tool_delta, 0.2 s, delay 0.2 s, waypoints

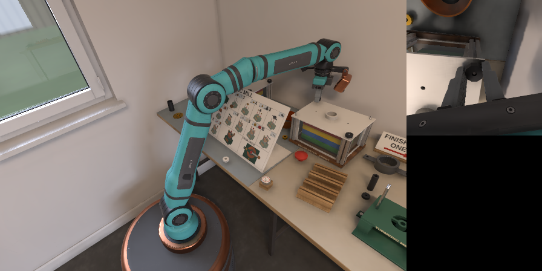R 462 582 946, 0 100 0, 58 0 82, 24. Base. Camera 754, -9 60 79, 99 15 0

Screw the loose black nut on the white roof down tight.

R500500500500500613495 B500500500
